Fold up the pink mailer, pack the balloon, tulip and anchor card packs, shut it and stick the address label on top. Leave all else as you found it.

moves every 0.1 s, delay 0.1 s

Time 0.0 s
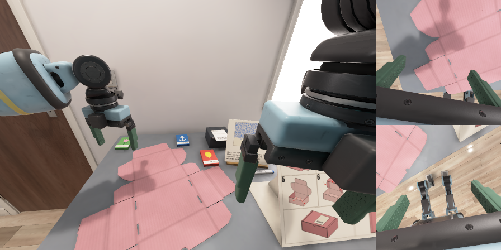C528 R531538270500600499598499480110e603503252 L444557327500600499598500479110e382517282

hold
R500497500e499506506 L500497500e500505503
R500491499e497514516 L500490500e500511507
R500483500e493514520 L500482500e501509508
R500477500e490509519 L500476500501500500500e504505508
R500474499e489503515 L500474499e506501508
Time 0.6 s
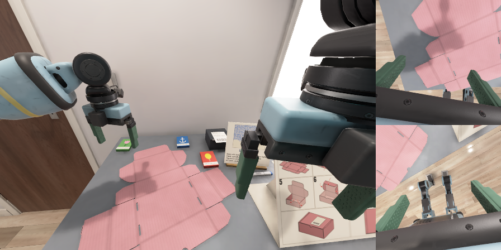C528 R531536272500600500598500480110e601513260 L444555328500600500598500479110e384526287

R500476500501501500500e491496509 L500476500e506497506
R500481500e495489503 L500481500e505495504
R500482500e498483499 L500481500e505494503
R500480500e499479497 L500480500e505490502
R500483501499500500500e500480496 L500484500e502485499
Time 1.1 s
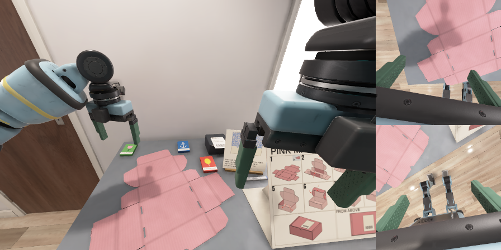C528 R532536275500600501598500479110e599519265 L445555332501600501598500478110e387535293

R500491501e501487497 L500493500499500500500e500487498
R500499501499500500500 L500500501
hold
hold
hold
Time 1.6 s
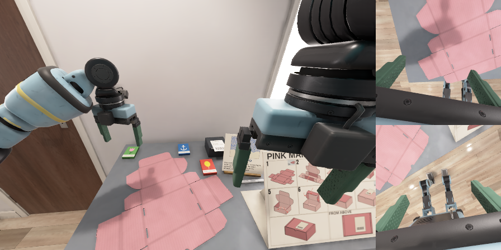C528 R532539277500600499598499479110e600520266 L445558333501600499598499479110e388536293

hold
B499501501
B496505504
B492511508
B487517513
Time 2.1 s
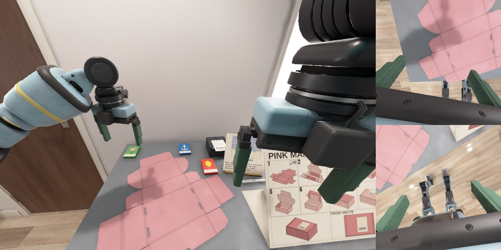C528 R532539277500600499598500479110e599520266 L445558333500600499598500479110e387536293

B483523518
B480527521
B477530524
B475533526
B474534527
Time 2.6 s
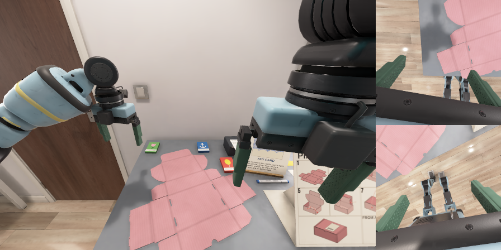C528 R532539277500600499598500479110e600520266 L445558333500600500598499479110e387536293

B474534526
B475533525
B476530524
B479527522
B482523519
